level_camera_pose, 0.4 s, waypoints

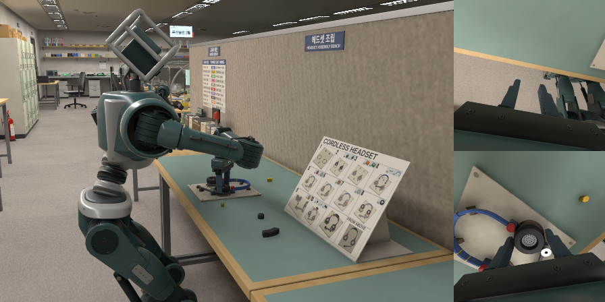R -13 480 1582, -1 100 0, -38 0 -93, 64. L -290 335 1926, 0 100 0, 31 0 -95, 37. Base. Camera 517, 0 21 98, 100 0 0
R497620645499600500462500407064 L427584731500600500531500405037 B500500500

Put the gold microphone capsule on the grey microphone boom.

R497619645500600500462500407069
